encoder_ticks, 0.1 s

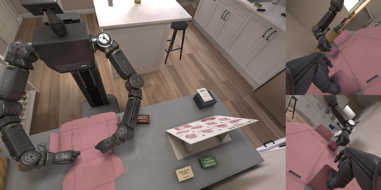R joints 60 29 -67 59 114 -60 -75, 587 -88 877, 3 26 -97, 9 96 26, 17, tips 12 19 89, 14 60 90, 5 37 59, -8 35 53, -18 34 48. L joints 61 27 -69 59 114 -59 -74, 588 71 879, 3 -25 -97, -8 96 -26, 18, tips 12 -18 90, 14 -61 91, 5 -37 59, -8 -34 52, -18 -33 48. Torso joints 741. Base. Camera 787 193 1689, -50 22 -84, 30 95 7
2734,2374,1281,2720,3347,1360,1194,17,12,19,89,14,60,90,5,37,59,-8,35,53,-18,34,48,2747,2359,1257,2724,3351,1379,1207,18,12,-18,90,14,-61,91,5,-37,59,-8,-34,52,-18,-33,48,741,0,0,2048

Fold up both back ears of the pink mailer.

2670,2330,1340,2657,3412,1367,1082,14,13,20,90,14,57,89,5,37,59,-8,35,52,-18,34,47,2676,2315,1324,2657,3419,1387,1081,14,14,-20,90,14,-57,90,5,-37,58,-8,-35,51,-18,-34,47,740,0,0,2048
